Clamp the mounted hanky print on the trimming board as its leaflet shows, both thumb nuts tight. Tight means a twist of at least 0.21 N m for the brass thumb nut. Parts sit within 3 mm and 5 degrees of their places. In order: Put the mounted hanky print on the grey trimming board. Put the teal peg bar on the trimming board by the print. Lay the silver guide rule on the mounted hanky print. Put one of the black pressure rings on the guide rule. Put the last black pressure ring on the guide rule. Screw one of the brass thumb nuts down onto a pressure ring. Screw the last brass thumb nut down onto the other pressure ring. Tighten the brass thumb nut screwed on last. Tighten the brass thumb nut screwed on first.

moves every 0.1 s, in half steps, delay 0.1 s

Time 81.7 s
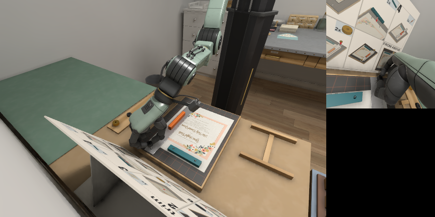C538 R483606338500600498409499459006t521538628i524572630m508553578r487551569e545553434

hold
hold
hold
R502498502500500502500
R504496502498500504500t500501500i501497499m500500501r500499501
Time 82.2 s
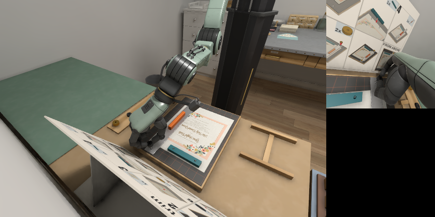C538 R483606338500600498409499459006t522537628i524572631m508553578r487551569e546553434

R506494502496500504500m500500502r500499502
R506494502496500504500m500500503
R504496500r500499502
hold
R500500500
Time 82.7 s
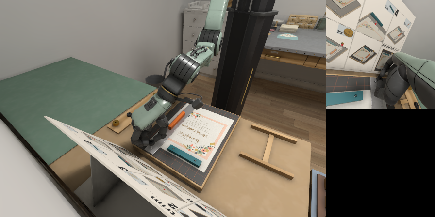C538 R484605338497600495409495459006t522537629i525571631m508553581r487550571e547555436

hold
hold
R500500500504500502500
R498502498508500507500
R498504498508500507500
R500504498
